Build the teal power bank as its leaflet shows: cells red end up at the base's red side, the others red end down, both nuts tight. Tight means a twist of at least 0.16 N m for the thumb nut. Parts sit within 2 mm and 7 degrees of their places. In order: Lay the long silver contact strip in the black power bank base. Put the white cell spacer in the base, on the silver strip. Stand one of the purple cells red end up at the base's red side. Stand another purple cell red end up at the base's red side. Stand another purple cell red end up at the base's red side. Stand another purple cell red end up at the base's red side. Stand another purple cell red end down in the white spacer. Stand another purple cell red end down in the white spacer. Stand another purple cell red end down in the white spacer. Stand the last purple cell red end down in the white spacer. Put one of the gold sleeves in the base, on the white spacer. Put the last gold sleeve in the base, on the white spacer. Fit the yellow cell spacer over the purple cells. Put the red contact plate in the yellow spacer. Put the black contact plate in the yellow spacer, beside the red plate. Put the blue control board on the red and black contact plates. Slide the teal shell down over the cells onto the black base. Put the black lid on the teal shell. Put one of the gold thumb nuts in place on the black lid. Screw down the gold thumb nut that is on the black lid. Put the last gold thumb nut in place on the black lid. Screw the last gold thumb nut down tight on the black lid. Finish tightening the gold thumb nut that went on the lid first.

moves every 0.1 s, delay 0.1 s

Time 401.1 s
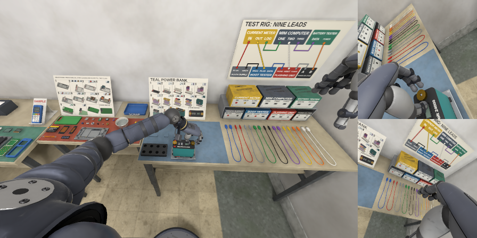C545 R578546305500600500534500594096t515488623i521606624m504606625r487607622l472604602e630532239 L518655356500600501401500487026t515474624i524432626m507433625r490460566l479461559e427606313

L500500500500482500500
L500500499500483500500
L500500499500483500500
L500500500500486500500
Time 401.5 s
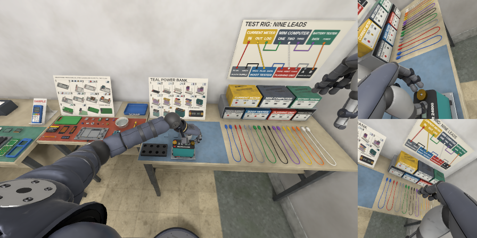C545 R578546305500600500534500594096t515488623i521606624m504606625r487607622l472604602e630532239 L518655356500600500407500462026t515474624i524432626m507433625r490460566l479461559e425608310

L500502500
L500503500
hold
L500501500500500500500
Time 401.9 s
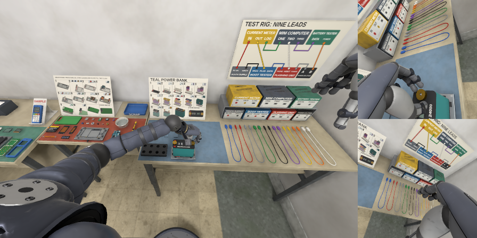C545 R578546305500600500534500594096t515488623i521606624m504606625r487607622l472604602e630532239 L518656356500600500411500454026t515474624i524432626m507433625r490460566l479461559e425610309

Lt500496500i499505500m500503500
Lt500495500i499506500m500504500
Li500506500m500504500
Lt500496500i500501499m500504500
